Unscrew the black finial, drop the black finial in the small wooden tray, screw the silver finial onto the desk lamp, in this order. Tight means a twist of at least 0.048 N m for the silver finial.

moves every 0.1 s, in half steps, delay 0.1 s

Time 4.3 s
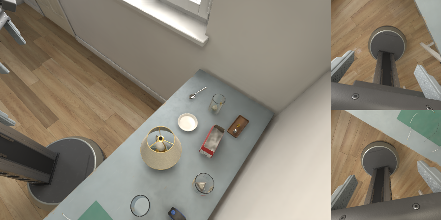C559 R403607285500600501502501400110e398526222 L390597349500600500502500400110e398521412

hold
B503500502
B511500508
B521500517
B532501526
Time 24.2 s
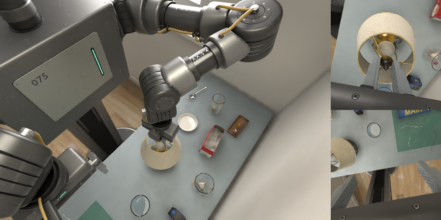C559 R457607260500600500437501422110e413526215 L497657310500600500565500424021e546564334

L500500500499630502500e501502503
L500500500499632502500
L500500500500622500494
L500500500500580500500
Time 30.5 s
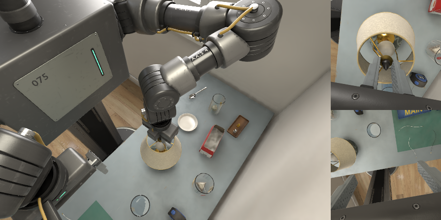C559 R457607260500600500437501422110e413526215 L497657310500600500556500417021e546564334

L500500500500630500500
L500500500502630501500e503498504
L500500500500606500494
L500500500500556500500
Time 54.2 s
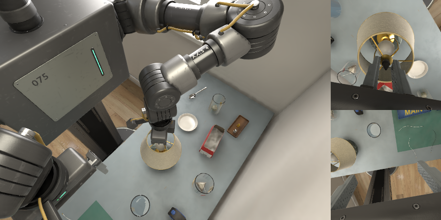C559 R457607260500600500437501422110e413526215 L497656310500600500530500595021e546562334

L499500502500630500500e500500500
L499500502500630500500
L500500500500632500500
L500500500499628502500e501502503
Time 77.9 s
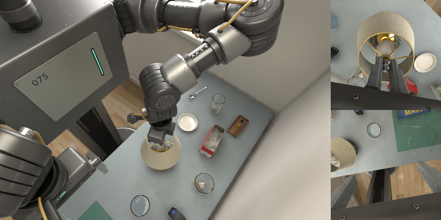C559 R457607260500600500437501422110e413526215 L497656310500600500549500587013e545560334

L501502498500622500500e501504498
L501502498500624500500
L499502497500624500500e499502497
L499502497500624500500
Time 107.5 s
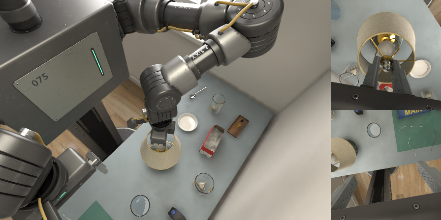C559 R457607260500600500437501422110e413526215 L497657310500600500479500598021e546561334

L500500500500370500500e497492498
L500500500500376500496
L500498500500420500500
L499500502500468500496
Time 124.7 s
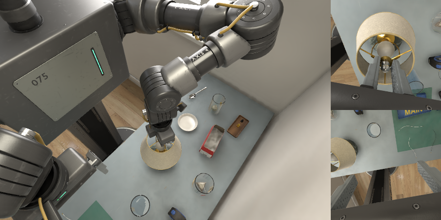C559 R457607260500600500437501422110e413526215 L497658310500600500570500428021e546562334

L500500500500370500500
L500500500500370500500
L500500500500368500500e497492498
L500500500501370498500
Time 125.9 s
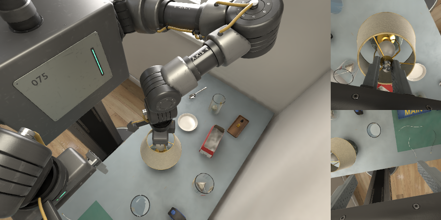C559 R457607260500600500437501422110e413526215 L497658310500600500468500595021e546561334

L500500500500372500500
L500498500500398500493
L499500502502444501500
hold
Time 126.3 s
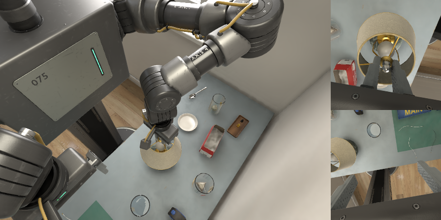C559 R457607260500600500437501422110e413526215 L497658310500600500421500562021e546561334

L500500500500498500500
hold
L500500500500500500495
hold
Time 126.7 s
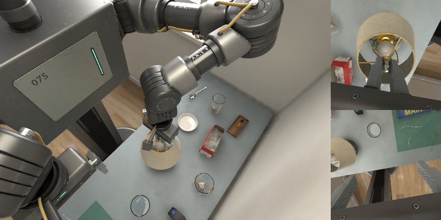C559 R457607260500600500437501422110e413526215 L497658310500600500421500561013e546561334

L501500498500500500495
L501500498500528500500
L501500498500574500500
L501500498498612499500e497496498
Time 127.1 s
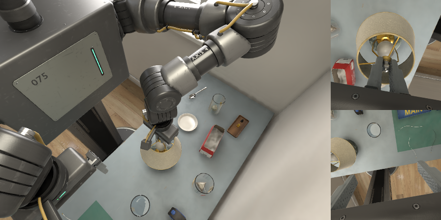C559 R457607260500600500437501422110e413526215 L497658310500600500436499577013e546561334

L501500498500628500500
L501500498500632500500
L501500498500630500500
L501500498498630499500e500496500
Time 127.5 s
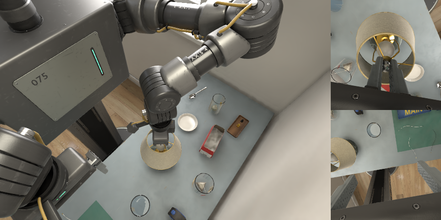C559 R457607260500600500437501422110e413526215 L497658310500600501519499598013e545562334

L501500498498630499500
L501500498500630500500
L501500498500630500500
L501500498499630502500e501498503
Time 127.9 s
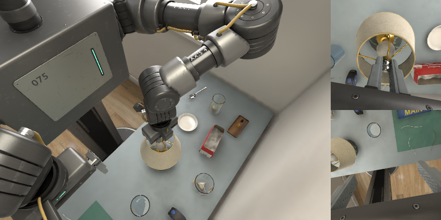C559 R457607260500600500437501422110e413526215 L497658310500600500593499536013e545562334

L501500498499630502500
L501500498500630500500
L501500498500630500500
L501498498500630500500
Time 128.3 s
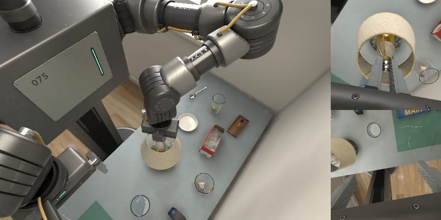C559 R457607260500600500437501422110e413526215 L497658310500600500586500449013e545562334

L501498498499630502500e501498503
L501498498499628502500
L501498498500628500500
L501498498500632500500
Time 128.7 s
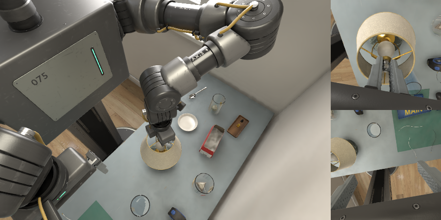C559 R457607260500600500437501422110e413526215 L497658310500600500526500403013e546562334

L501498498500632500500e500500500
L501498498500632500500
L498500499500630500504e500494500
L498500499500606500500
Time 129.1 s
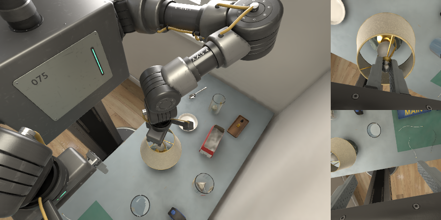C559 R457607260500600500437500422110e413526215 L497658310500600500433500426014e546562334

L500500500500556500500
L500500500500518500500
hold
hold
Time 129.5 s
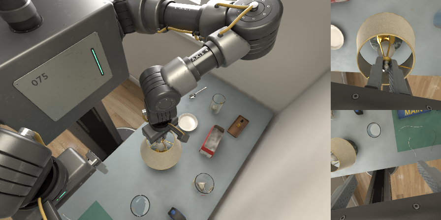C559 R457607260500600500437501422110e413526215 L497658310500600500422500437013e546562334

hold
hold
L500500500500500500514
L500500500500500500508
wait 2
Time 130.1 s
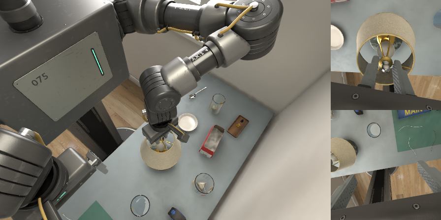C559 R457607260500600500437501422110e413526215 L497658309500600500422500437021e546562334

L499500502500474500500
L499500502500428500500
L500500500500390500500
L500500500500376500500e500496500
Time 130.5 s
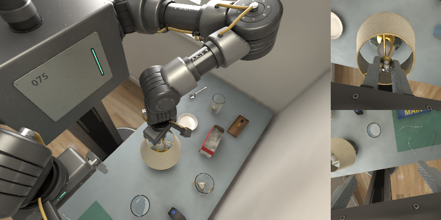C559 R457607260500600500437501422110e413526215 L497658310500600500455500411021e546563334

L500498500500374500500
L500498500500372500500
L500500500500374500500
L500500500500374500500e497494501
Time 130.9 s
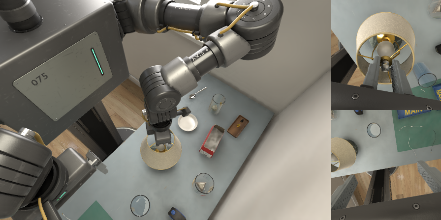C559 R457607260500600500437501422110e413526215 L497658310500600500548500412021e546562334

L500500500500374500500
L500500500500372500500
L500500500500398500493
L500500500500446500500
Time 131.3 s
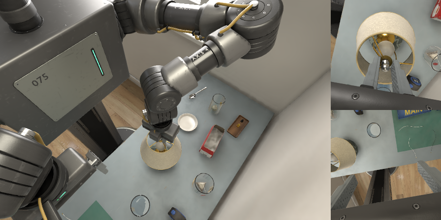C559 R457607260500600500437501422110e413526215 L497658310500600500594500466021e546562335

hold
hold
L500500500499500497495
hold
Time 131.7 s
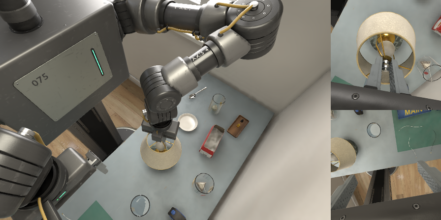C559 R457607260500600500437501422110e413526215 L497658310500600500596500473013e546562334

L502500501500500500495
hold
L502500501500526500500
L502500501500572500500e497496498
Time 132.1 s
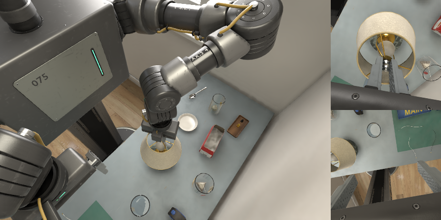C559 R457607260500600500437501422110e413526215 L497658310500600500593500462013e546562334

L500500500500612500500
L501500498500628500500
L501500498500626500504
L503500499500626500500e502500501
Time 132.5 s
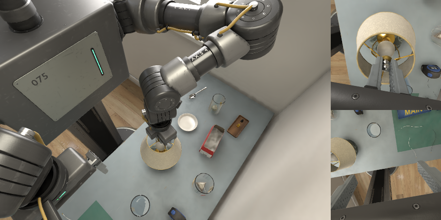C559 R457607260500600500437501422110e413526215 L497658310500600500533500405014e546562334

L503500499500626500500
L501500498500626500500
L498500499500626500500e500498500
L498500499499628502500
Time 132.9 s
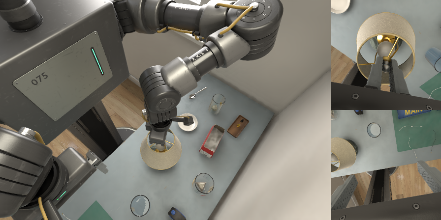C559 R457607260500600500437500422110e413526215 L497658310500600500458500409014e546562334

L500500500500602500500
L500500500500554500500
hold
L500500500500502500500
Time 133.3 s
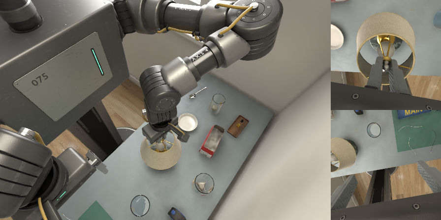C559 R457607260500600500437501422110e413526215 L497658310500600500422500437013e546563334

hold
hold
L500500500500500500519
hold
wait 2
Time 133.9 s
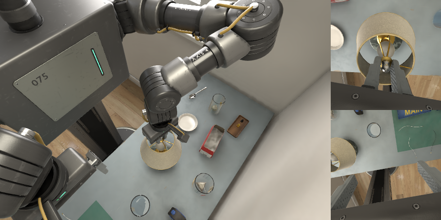C559 R457607260500600500437501422110e413526215 L497658310500600500422500437032e546563334

L500496500
L500484500
L500466500500500500540
L499436502500500500540
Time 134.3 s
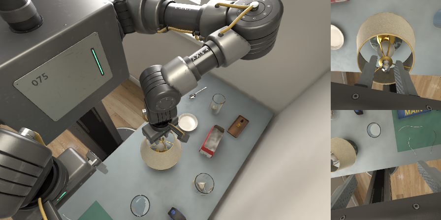C559 R457607260500600500437501422110e413526215 L497655309500600500422500437046e546560335

L496410503500500500540e489418533
L488392509500500500540e482402540
L479392518500500500535e477404542
L470408525e475420536
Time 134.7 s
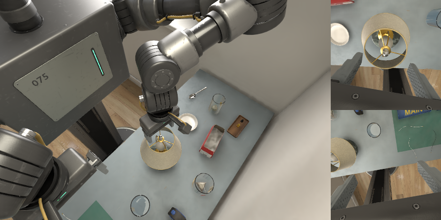C559 R457607260500600500437501422110e413526215 L496638311500600500422500437097e543542343

L467426525
L472450521
L481470514
L491486509
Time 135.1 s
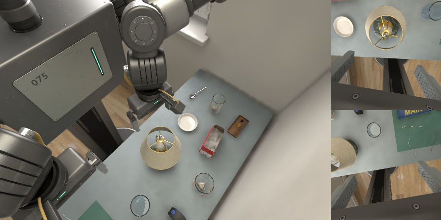C559 R457607260500600500437501422110e413526215 L490624315500600499422500437110e539533347

hold
hold
hold
hold
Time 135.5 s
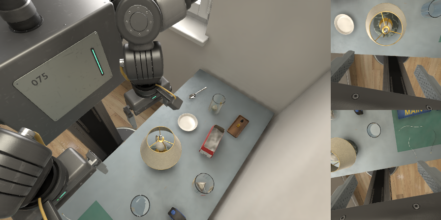C559 R457607260500600500437501422110e413526215 L489623316500600500422500437110e539532348

hold
hold
hold
hold
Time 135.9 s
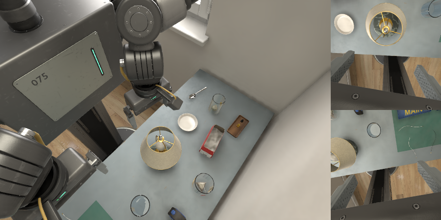C559 R457607260500600500437501422110e413526215 L489623316500600500422500437110e539532348

hold
hold
hold
hold
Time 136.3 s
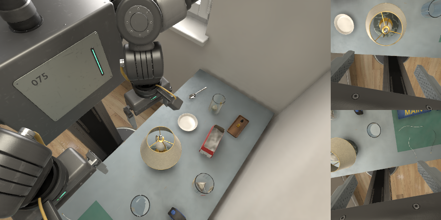C559 R457607260500600500437501422110e413526215 L489623316500600500422500437110e539532348

done
